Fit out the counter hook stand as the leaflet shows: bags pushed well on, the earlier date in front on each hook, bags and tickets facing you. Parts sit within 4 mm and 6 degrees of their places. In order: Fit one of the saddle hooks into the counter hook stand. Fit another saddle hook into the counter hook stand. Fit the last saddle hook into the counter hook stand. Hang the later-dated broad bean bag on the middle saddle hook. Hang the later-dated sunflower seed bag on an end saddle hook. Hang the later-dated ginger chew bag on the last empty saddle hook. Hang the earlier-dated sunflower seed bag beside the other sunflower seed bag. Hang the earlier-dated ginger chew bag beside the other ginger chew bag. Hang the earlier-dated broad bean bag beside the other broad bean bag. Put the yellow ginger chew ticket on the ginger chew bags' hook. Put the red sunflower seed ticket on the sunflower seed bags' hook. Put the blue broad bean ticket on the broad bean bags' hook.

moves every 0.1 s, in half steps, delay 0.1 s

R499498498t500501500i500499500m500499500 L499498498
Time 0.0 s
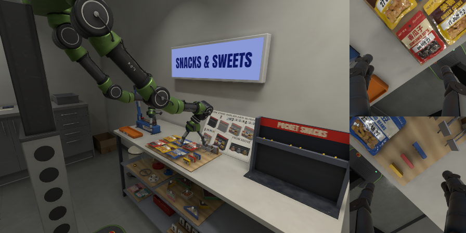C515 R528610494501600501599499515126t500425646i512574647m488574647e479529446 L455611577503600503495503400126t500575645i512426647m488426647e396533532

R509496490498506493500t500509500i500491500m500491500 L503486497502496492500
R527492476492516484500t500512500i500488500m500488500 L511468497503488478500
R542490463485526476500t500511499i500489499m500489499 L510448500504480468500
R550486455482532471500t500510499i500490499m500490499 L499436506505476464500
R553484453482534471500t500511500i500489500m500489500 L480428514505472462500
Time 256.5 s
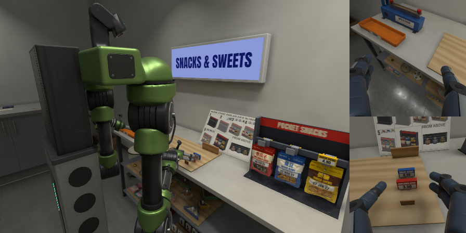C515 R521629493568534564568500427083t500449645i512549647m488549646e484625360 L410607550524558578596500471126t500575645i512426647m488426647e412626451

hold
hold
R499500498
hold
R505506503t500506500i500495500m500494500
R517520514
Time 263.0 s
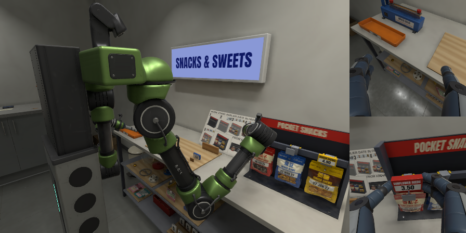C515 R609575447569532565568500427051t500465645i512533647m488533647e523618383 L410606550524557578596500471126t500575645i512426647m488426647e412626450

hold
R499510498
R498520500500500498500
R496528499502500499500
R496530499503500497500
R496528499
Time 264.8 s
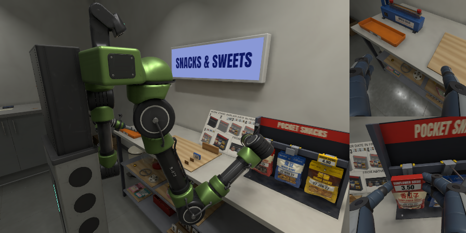C515 R608586447570530565568500427051t500465645i512534647m488534647e515621381 L410606550524557578596500471126t500575645i512426647m488426647e412626450

Rt500497500i500502500m500503500
Rt500497500i500504500m500504500
Rt500495500i500506500m500506500
hold
hold
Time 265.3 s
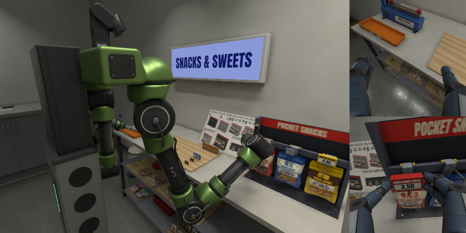C515 R609587447570530565568500427060t500460645i512538647m488538647e514621381 L410606550524557578596500471126t500575645i512426647m488426647e412626451

hold
hold
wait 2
R474490479t500492500i500509500m500508500
R448484461t500491500m500509500
R415484451
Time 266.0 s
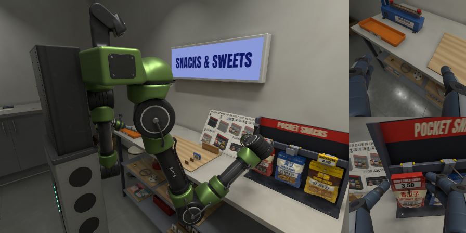C515 R607586446570530565568500427073t500454645i512545647m488545647e514621381 L410606550524558578596500471126t500575645i512426647m488426647e412626451

R394492454500500502500
R388508479497498505500
R395526507492500508500i500501500
R411548544487500513500
R427566571484500517500
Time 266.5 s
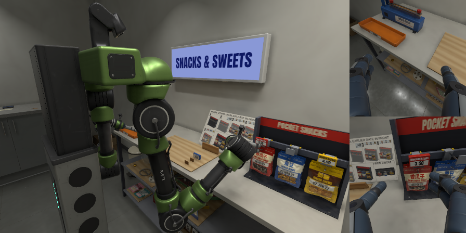C515 R587587441569534564568500427083t500449645i512549647m488549647e499625377 L410606550524557578596500471126t500575645i512426647m488426647e412626450

R434572587483500519500
R432574593486500517500
R425568595489498512500
R420564594494498509500
R412556592498498501500
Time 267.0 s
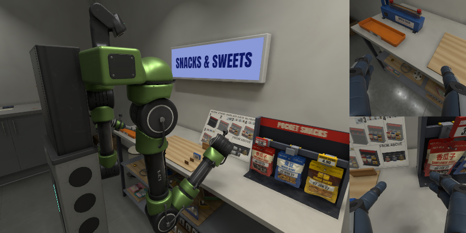C515 R572602459564548560568500427083t500449645i512550647m488549647e489626376 L410606550524558578596500471126t500575645i512426647m488426647e412626451

R406550590503500497500
R400546591506500493500
R396544590508498492500
R394542588511498490500
R394542588511498490500
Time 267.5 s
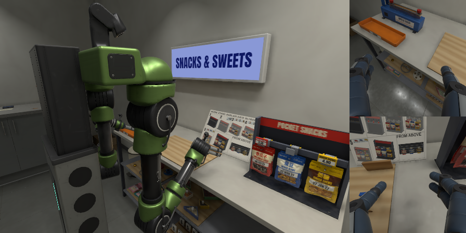C515 R553613478566545560568499427083t500449645i512550647m488549647e482626370 L410607550524558578596500471126t500575645i512426647m488426647e412626451

R396542590511498490500
R398542588511498490500
R413548580511498490500
R432556568508498492500
R463570551
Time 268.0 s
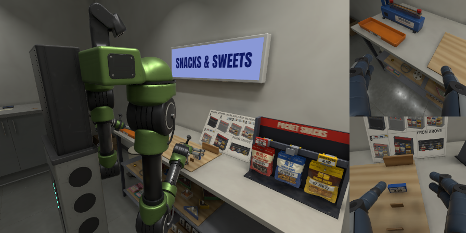C515 R533622496569536563568499426083t500449645i512550647m488549647e484626368 L410607550524558578596500471126t500575645i512426647m488426647e412626451

R490578535
R502560519
hold
R501510502502500500500
R500502498
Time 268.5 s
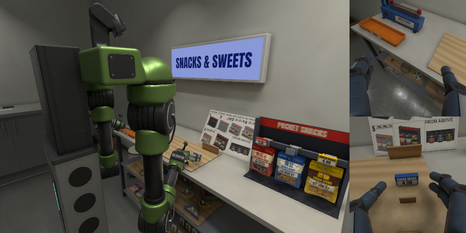C515 R531634503569534564568499427083t500449645i512550647m488549647e485626371 L410607550524558578596500471126t500575645i512426647m488426647e412626451

hold
hold
R510512509t500505500i500496500m500496500
R520524521
R528530529t500505500i500495500m500496500
R528526527t500505500i500495500m500495500
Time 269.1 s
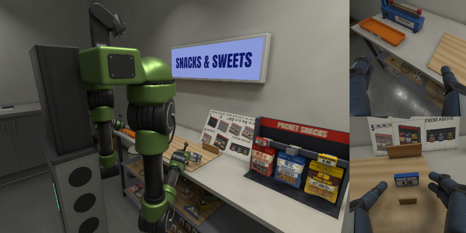C515 R532635504569534564568500427077t500453645i512547647m488547647e485626372 L410606550524557578596500471126t500575645i512426647m488426647e412626451

R520514519t500505500i500495500
R510506509t500505500i500495500m500495500
Rt500505500i500495500m500495500
Rt500505500i500495500m500495500
Rt500505500i500495500m500495500
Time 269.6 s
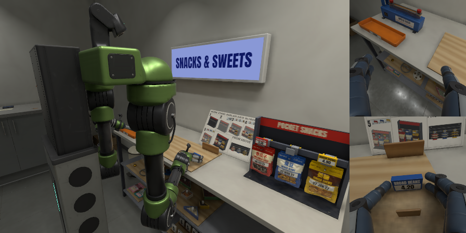C515 R536639508569534564568500427063t500460645i512540647m488540647e486626376 L410607550524558578596500471126t500575645i512426647m488426647e412626451

Rt500505500i500495500m500495500
Rt500505500i500495500m500495500
Rt500499500i500495500m500495500
Rt500501500i500499500m500499500
Rt500506499i500497499m500497499
